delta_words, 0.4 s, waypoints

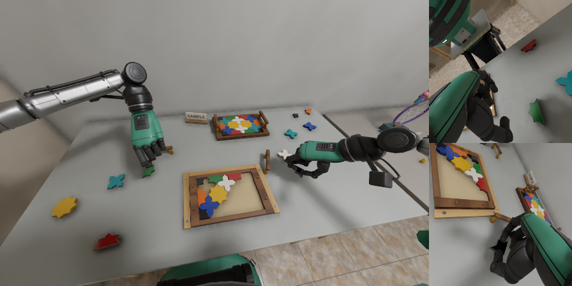R 282 396 245, 1 100 0, -84 0 55, 8, tips 18 30 107, 18 62 108, 6 45 63, -10 41 57, -22 41 51. L -186 354 266, 2 100 0, -27 0 96, 32, tips 16 -15 108, 16 -79 109, 6 -43 74, -10 -40 66, -22 -39 60. Base. Head -9 39. Camera 454, 2 74 68, 100 -2 0

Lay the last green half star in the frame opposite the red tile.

R left 118 down 12 away 6 ccw 32 close 8t500510495i502490495m500500500r500502499l501499501 L left 34 down 61 away 7 cw 18 tipleft 1 open 1t500500500i500500500m500500499r500500500l500500500 B500500500
